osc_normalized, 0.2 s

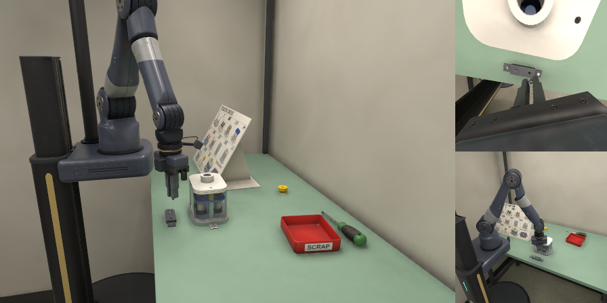R 222 -318 911, 0 -1 -100, 48 -88 1, 10. Base. Camera 174 -1201 1276, 23 94 -27, 97 -23 0

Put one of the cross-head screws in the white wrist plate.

[0.109, -0.032, 0.179, 0.004, 0.011, 0.559, 1.00, 0.000, 0.000, 0.000]
